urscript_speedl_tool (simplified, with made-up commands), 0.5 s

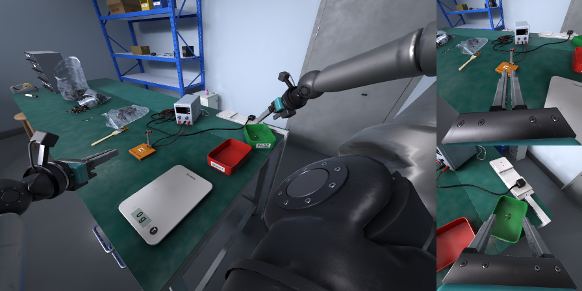R 200 259 570, -19 71 68, 96 0 28, 60. L -311 272 354, 8 32 94, 100 0 -9, 5. Camera 389, 0 57 82, 100 0 0

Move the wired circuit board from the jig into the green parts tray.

halt
